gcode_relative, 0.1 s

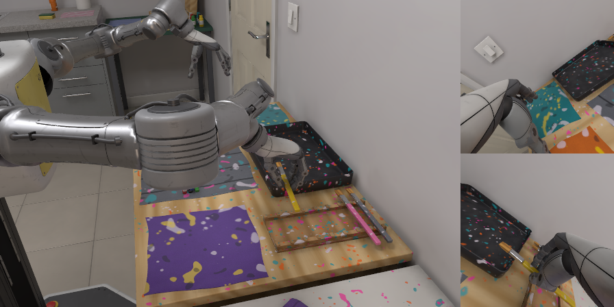R 668 -160 885, 13 0 -99, 99 -1 13, 8, tips 17 39 134, 24 64 135, 7 62 135, -11 61 132. L 578 347 1007, 0 0 -100, -100 0 0, 104, tips 9 10 133, 25 -112 135, 7 -113 135, -11 -113 131. Base. Camera 375 -924 1427, 18 85 -49, 97 -22 -4

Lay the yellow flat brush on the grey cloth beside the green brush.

T1 G91 G1 X-14.6 Y13.5 Z0.9 A0.1 B0.5 C0.0 S0.0
T2 G91 G1 X0.0 Y0.4 Z-0.1
